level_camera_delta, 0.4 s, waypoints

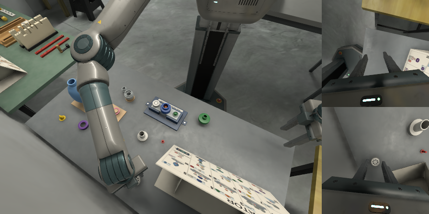R -121 667 71, 0 100 0, 81 0 58, 49. L 484 592 215, 0 100 0, -21 0 -98, 60. Base. Camera 713, -2 86 52, 100 2 0

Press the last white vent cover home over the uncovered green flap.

R501500499500500500500 L500500500500500500500 B500500500
